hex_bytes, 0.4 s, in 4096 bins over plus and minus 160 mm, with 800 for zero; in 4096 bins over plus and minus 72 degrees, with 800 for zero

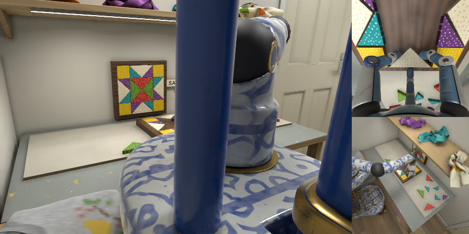R 86 290 951, 0 100 0, 0 0 100, 47, tips 0 -31 147, 27 15 147, -28 16 147. Base. Camera 339, 0 29 96, 100 -2 0

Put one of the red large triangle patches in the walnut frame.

7FF8017FB8008008009E98007DA8008278098007E9814800800800800
